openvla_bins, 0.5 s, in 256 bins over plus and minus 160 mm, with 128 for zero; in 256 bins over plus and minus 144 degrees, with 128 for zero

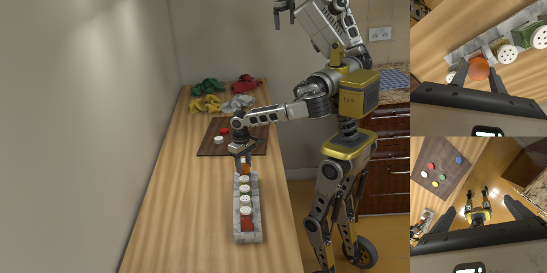R 398 -560 2008, 13 89 45, 72 -39 57, 110. L 155 123 1608, 12 88 45, -71 40 -58, 46. Base. Camera 974, -13 -88 -45

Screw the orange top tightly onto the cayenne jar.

128 128 128 128 128 128 255 129 131 130 128 128 128 83 128 128 128
